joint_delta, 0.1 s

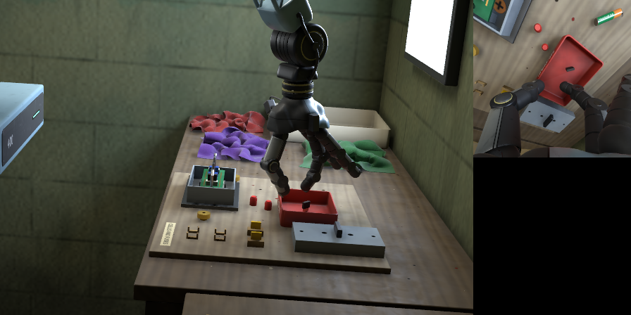R joints -11 38 11 110 -13 29 3, 667 220 888, 7 3 -100, 89 45 8, 29, tips 0 -27 176, 30 125 157, 0 25 178, -30 125 157. Torso joints 517. Camera 444 -1261 1326, 7 96 -26, 100 -5 7

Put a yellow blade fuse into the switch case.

R497465462566532471576501t500499500i500499500m500500500r500499500
